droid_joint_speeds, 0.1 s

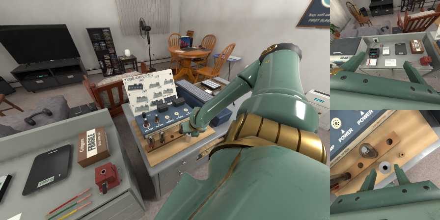R joints 4 107 -48 136 49 -58 133, 276 -465 93, 24 -25 -94, -72 -69 0, 50. L joints 14 83 57 121 -119 115 -42, 373 426 559, 82 -18 -55, -40 -86 -32, 110. Torso joints 320. Base. Head -50 40. Camera 127 -65 606, 49 -59 -64, -77 -64 0

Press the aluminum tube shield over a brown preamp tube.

[-0.07, -0.27, 0.02, -0.23, -0.06, -0.05, -0.06, 0.55, 0.00, 0.00, 0.00, 0.00, 0.00, 0.00, 0.00, 0.00, 0.000, 0.000, 0.000, 0.00, 0.00, 0.00]
